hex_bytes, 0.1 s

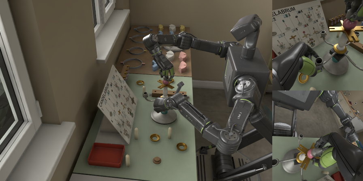R 153 818 1310, 0 100 0, 73 0 -68, 34, tips 15 22 124, 24 71 125, 6 71 125, -10 40 66, -21 39 60. L 139 945 1193, 23 85 47, 89 0 -45, 11, tips 15 -29 124, 15 -66 125, 7 -45 63, -10 -43 56, -22 -42 51. Base. Camera 1106, -1 57 82, 100 2 0

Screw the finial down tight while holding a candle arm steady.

8057FD800801803834BC9800800800800800800800800800800800800800800800800800800800800800FFF800800800800800800800800800800800800800800800800800800
